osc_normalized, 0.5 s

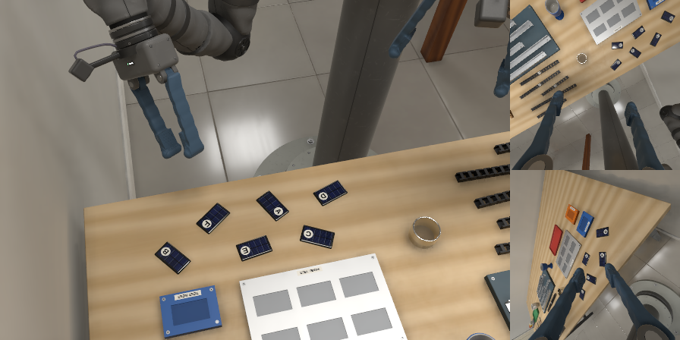R 421 -362 127, 56 35 -75, -39 -69 -62, 42. L 395 -2 285, 0 0 -100, -46 -89 0, 124. Camera 876 -246 766, -54 0 -84, -2 100 1

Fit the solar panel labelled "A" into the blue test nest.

[0.152, 0.319, -0.079, -0.286, 0.071, 0.519, 0.32, 0.000, 0.000, 0.000, 0.000, 0.000, 0.000, -1.00]
